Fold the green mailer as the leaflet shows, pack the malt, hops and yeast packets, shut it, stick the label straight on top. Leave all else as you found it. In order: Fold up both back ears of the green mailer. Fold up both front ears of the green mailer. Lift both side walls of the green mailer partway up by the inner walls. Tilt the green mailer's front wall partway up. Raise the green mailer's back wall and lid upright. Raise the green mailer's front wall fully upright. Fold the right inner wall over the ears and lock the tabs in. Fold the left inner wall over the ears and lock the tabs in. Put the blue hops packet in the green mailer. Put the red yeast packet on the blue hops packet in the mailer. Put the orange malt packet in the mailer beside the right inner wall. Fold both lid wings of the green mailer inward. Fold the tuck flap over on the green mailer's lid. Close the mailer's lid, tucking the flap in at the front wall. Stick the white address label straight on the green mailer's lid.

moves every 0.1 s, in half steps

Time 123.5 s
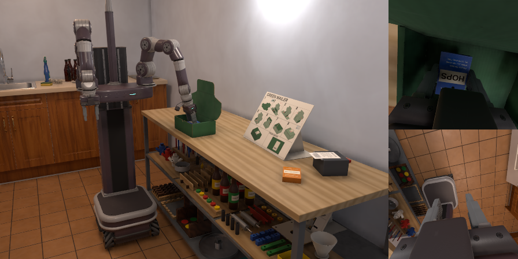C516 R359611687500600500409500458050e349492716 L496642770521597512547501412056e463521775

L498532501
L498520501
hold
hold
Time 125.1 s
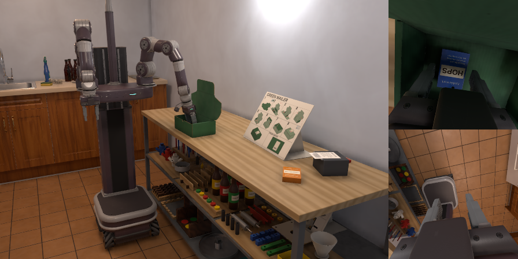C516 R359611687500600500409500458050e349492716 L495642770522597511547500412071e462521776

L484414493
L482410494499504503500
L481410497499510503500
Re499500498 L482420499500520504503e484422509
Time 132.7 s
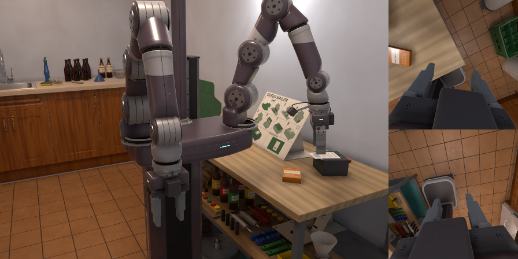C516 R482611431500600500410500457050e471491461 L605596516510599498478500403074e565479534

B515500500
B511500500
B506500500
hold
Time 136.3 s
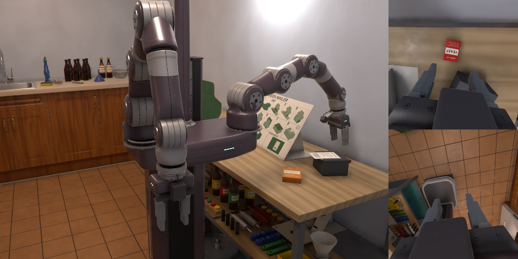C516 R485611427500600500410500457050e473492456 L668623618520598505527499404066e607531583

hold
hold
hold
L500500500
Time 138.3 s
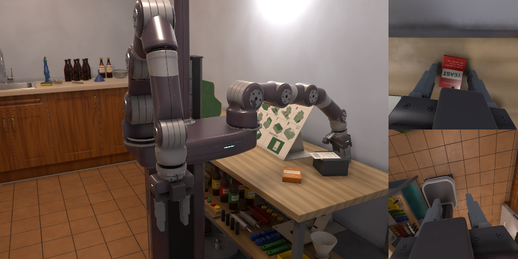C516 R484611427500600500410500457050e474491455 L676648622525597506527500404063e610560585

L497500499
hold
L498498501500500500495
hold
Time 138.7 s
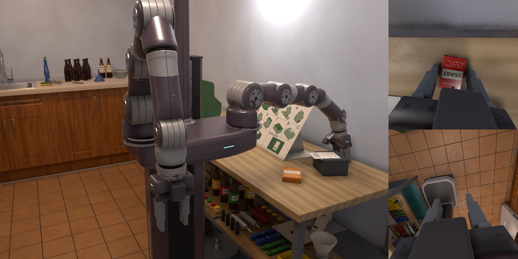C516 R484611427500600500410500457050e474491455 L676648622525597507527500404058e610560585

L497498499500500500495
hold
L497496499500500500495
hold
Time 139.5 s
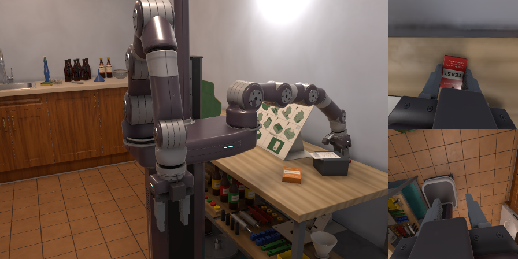C516 R484611427500600500410500457050e474491455 L676648622525597507527500404044e610560585

hold
L497498499500500500505
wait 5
L497496497
hold
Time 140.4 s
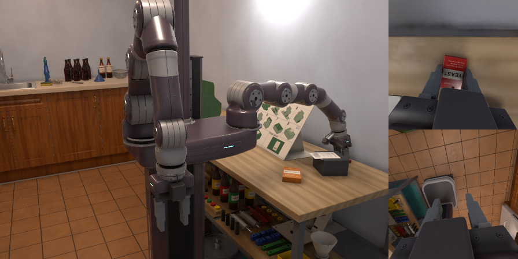C516 R484611427500600500410500457050e474491455 L676648622525597507527500404044e610559585

hold
L498498501
L498494501
L496480500
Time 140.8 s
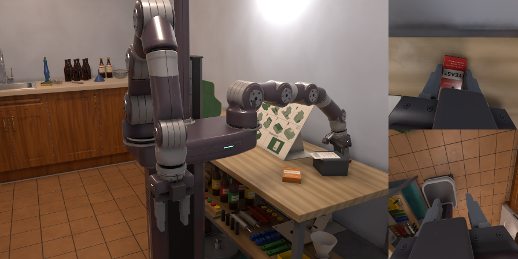C516 R484611427500600500410500457050e474491455 L676648622525597507527500404044e610559585

L495462498
L492438497
L487420495
L487408495
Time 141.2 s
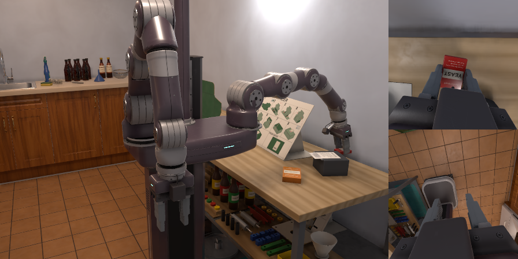C516 R484611427500600500410500457050e474491455 L674633621526596507527500404044e609544585

L484404493
L475406482499504503500
L465418467499508503500
L448446443498512501500
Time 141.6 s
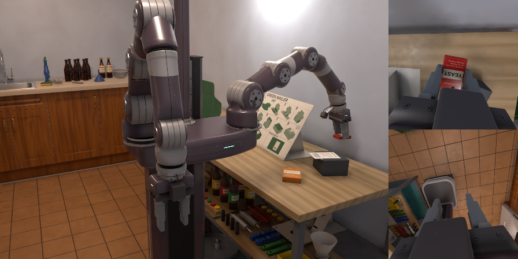C516 R484611427500600500410500457050e474491455 L668615616526596506523500403044e605523582

L435472425498516501500
L428486419498518501500
L428490419499518503500
L427492418499518503500
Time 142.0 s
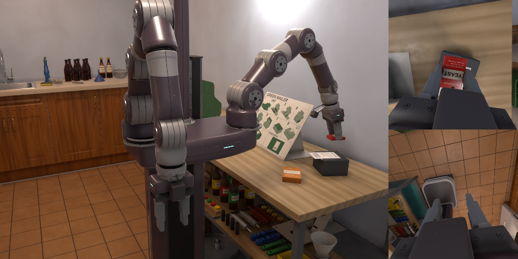C516 R484611427500600500410500457050e474491455 L653612598526596503510500400044e598506574

L428492415498518501500
L429492417498518501500
L430492414499520503500
L434494413499522503500
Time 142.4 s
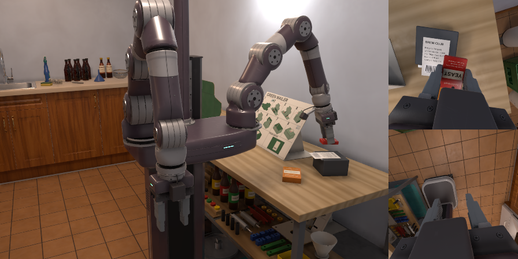C516 R484611427500600500410500457050e474491455 L638610580526596499495501400044e591496566

L437496411498524501500e474472459
L440496408498524501500
L441498405498526501500
L442500403498528501500
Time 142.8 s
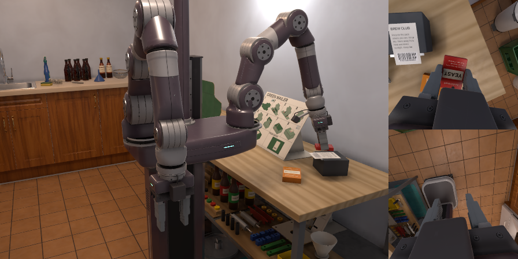C516 R484611427500600500410500457050e474491455 L625610560526596495477501403044e583491555

L447500403498528501500
L449502402498530501500
L451502401498530501500
L452502401498530501500
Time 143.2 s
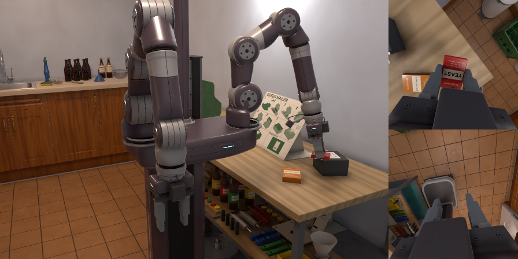C516 R484611427500600500410500457050e474491455 L614610538524597490456501410044e574491544

L451502401498532501500
L451502401496532502500
L453500402496530502500
L452500401498530501500
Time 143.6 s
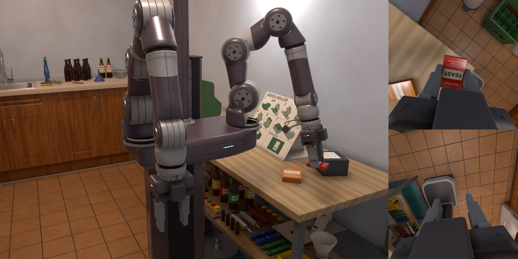C516 R484611426500600500410500457050e474491455 L604611516521597485437501422044e567491535

L452500399498530501500
L450502400496530502500
L451500401496530502500
L451500403496530502500
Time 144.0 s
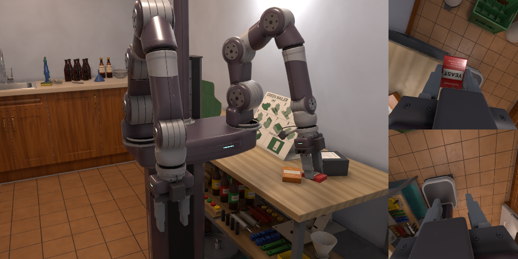C516 R484611426500600500410500457050e474491455 L593611495516597481421501438044e563491525

L452500401496530502500
L452500401498530501500
L453500407498528501500
L472498442496518502500
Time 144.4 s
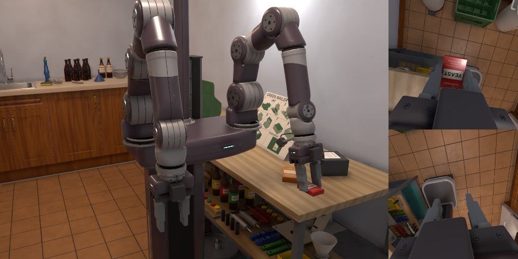C516 R484611426500600500410500457050e474491455 L583612475512597478410501456044e562492511

L490496480
hold
hold
L500500500
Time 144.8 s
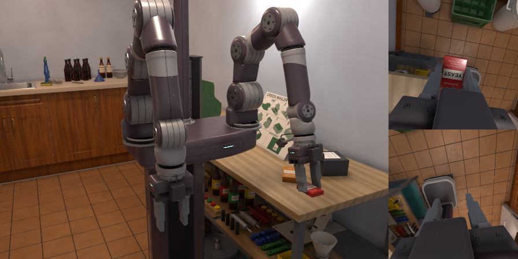C516 R484611427500600500410500457050e474491455 L583612474511596476410500457044e562492511

hold
B499499504
B494496514
B488492529
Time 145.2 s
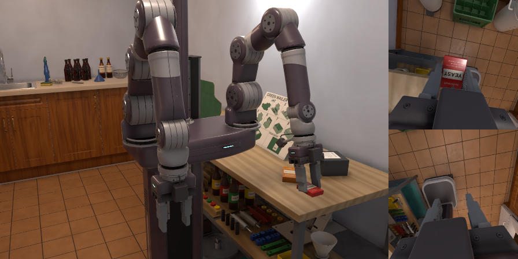C516 R486611427500600500411500454050e474491455 L583612477512597477411500454044e561492513

B483487544
B479484555
B476481563
B474480568
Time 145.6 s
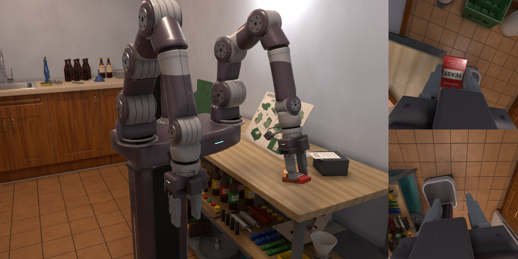C516 R494611433500600500421500439050e477491458 L580612500516596479421500439044e554492529

B475480568
B476481565
B478482559
B481486549
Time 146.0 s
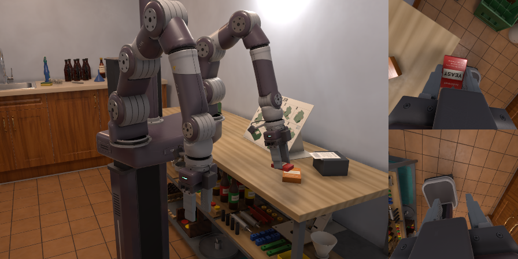C516 R501611440500600500434500425050e480491462 L573612522520596482434500425044e541492546

B486490536
B492494521
B497498510
B498502510
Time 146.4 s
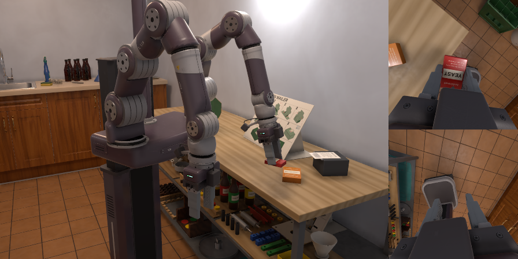C516 R503611443500600500439500421050e482491463 L570612529521596484439500421044e535492553

B495505520
B492507533
B490510545
B488512555
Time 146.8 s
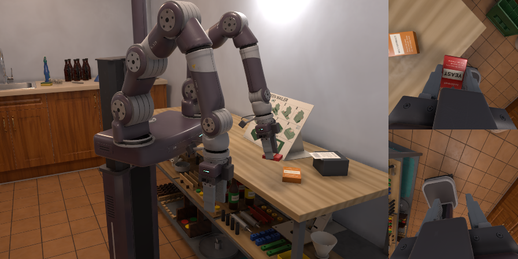C516 R514611453500600500448500414050e488491470 L571612547522596486448500415044e533492564

B485513564
B484514569
B483515572
B483515573
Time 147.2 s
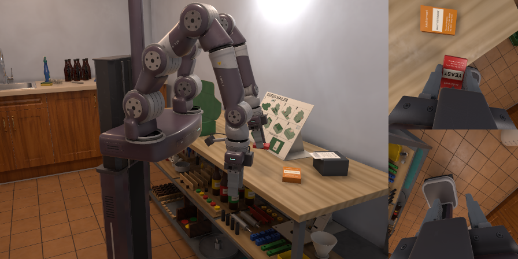C516 R530611476500600500468500405050e501491486 L566612579525596491468500405044e526492587

B484515572
B485514568
B486513562
B488511551
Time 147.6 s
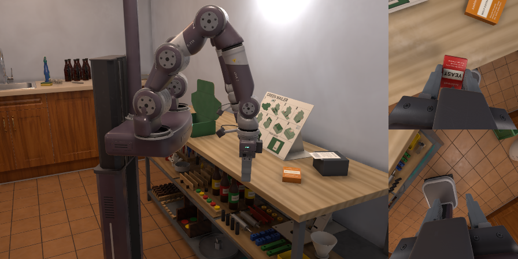C516 R541611500500600500488500401050e511491504 L555612608526596496487499401044e513492608

B490509541
B493506530
B496504518
B499502508
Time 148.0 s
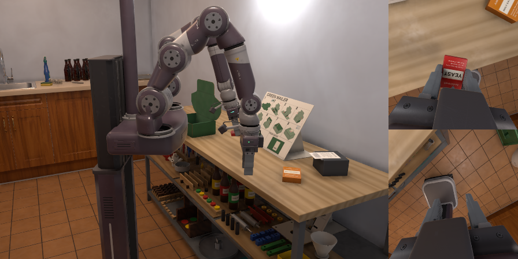C516 R543611509500600500496500400050e514491513 L548612619526596498495500400044e506492617

B502504511
B504509525
B505514541
B506519553
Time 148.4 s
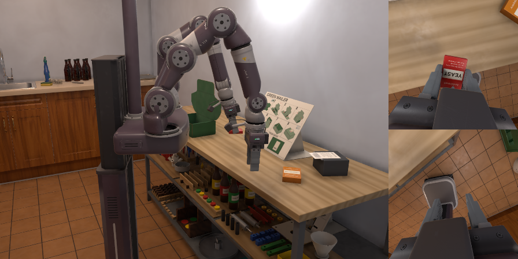C516 R551611522500600500505500400050e519491521 L545612631526597501505500400044e504492625

B507522561
B508524567
B508525570
B507524568
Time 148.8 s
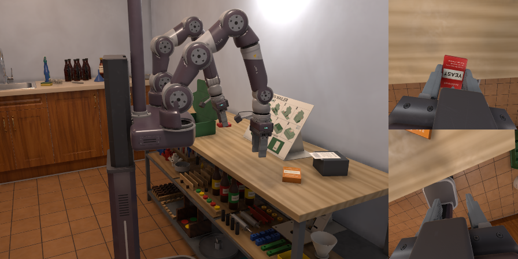C516 R562611555500600500526500403050e531491546 L534612660525596506525500403044e495492644

B506521561
B506518553
B505515541
B503510527
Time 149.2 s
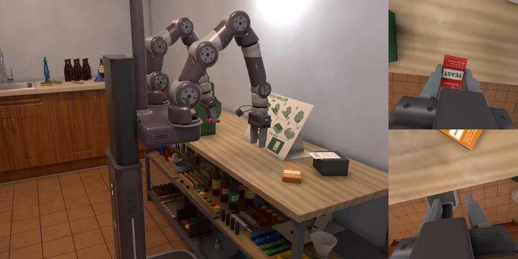C516 R565611577500600500539500408050e536491568 L522612678525596510538499408044e484492658

L500498496501500502500 B502504513
hold
hold
hold
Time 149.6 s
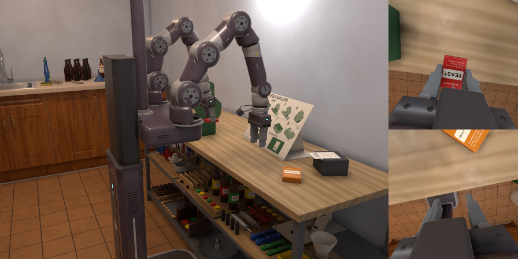C516 R565611580500600500541500409050e536491571 L521612680523597511541500409044e484492660

hold
hold
R520512501502486499540
R540524498503472497540
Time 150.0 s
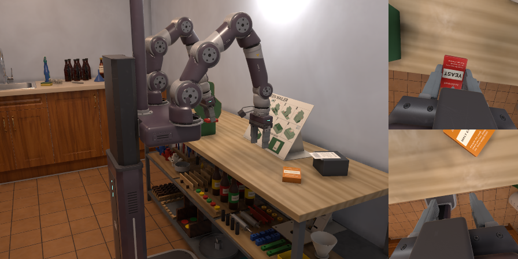C516 R568613580500600501548500412080e538492571 L521612680524597510541500409044e484492660

R547528498505468496530
R547528498505468496500
R548526500505468496500
R546526501505470496500
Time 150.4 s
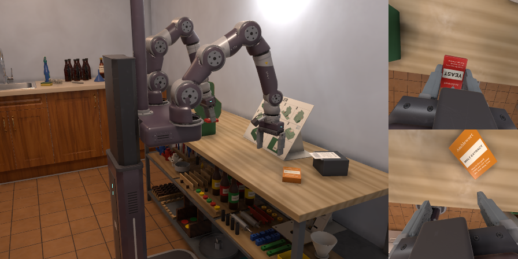C516 R578619580502600504566502425094e546500570 L521612680524597510541500409044e484492660

R546526501504470494500
R545528499504468494500
R545528499505468496500
R548528500505468496500
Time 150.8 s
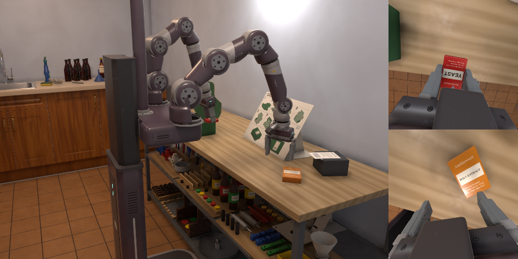C516 R589626580503600508582502443094e553508569 L521612680524597510541500409044e484492660

R548526500504468494500
R548526500504470494500
R546526501505470496500
R543524500505470496500
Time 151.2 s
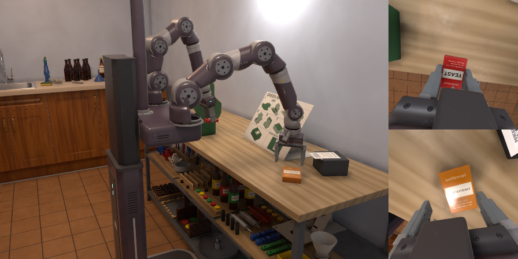C516 R601633580503599512595501467094e559517567 L521612680524597510541500409044e484492660

R526514500503482497500
hold
hold
hold
